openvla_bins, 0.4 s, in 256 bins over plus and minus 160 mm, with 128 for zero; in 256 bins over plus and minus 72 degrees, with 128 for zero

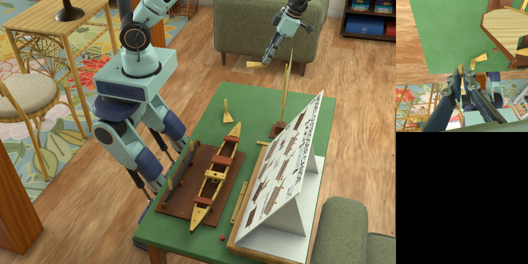R 262 -280 1519, -35 71 62, -6 64 -77, 7. Base. Camera 1001, -6 -77 -64

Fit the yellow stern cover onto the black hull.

77 176 95 125 83 90 0 128 128 128
